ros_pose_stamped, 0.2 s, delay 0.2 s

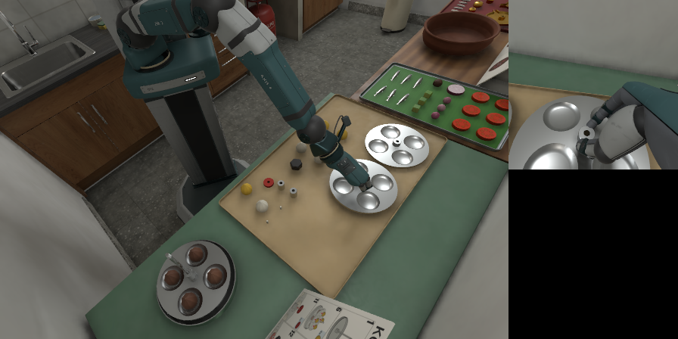R 565 518 39, -9 46 -88, 98 19 0, 8, tips 15 30 124, 15 63 125, 7 44 69. Camera 931 201 705, -61 3 -79, 23 96 -14
pose: {position: {x: 0.5654, y: 0.5184, z: 0.0392}, orientation: {x: -0.618, y: -0.748, z: -0.152, w: 0.188}}
gripper: {position: 0.0081}
thumb: {thumb_x: 0.0152, thumb_y: 0.0303, thumb_z: 0.1242}
index: {index_x: 0.0152, index_y: 0.0628, index_z: 0.1254}
middle: {middle_x: 0.0065, middle_y: 0.0440, middle_z: 0.0685}

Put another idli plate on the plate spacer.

pose: {position: {x: 0.5706, y: 0.5099, z: 0.1138}, orientation: {x: -0.623, y: -0.744, z: -0.154, w: 0.187}}
gripper: {position: 0.0000}
thumb: {thumb_x: 0.0159, thumb_y: 0.0394, thumb_z: 0.1217}
index: {index_x: 0.0168, index_y: 0.0534, index_z: 0.1227}
middle: {middle_x: 0.0065, middle_y: 0.0440, middle_z: 0.0651}
